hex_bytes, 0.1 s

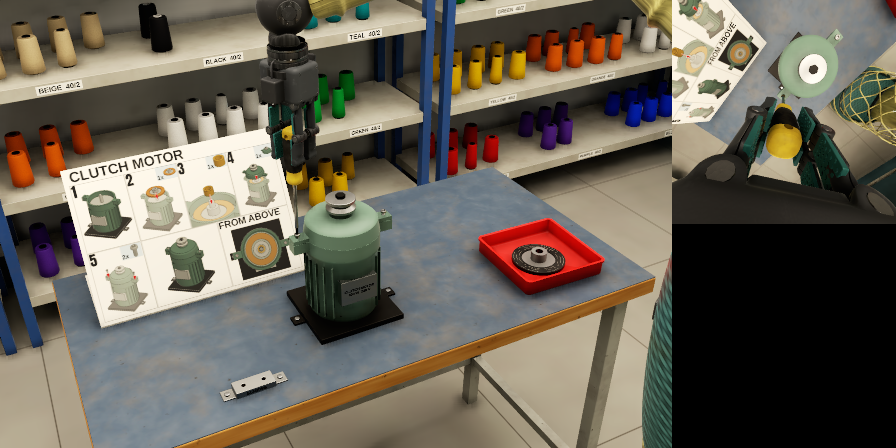R -86 525 1120, 0 100 0, 77 0 -64, 31. Base. Camera 882, -2 52 86, 100 3 0

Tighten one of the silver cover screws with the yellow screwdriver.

7FF8017C17FB8027CAFCB800800800
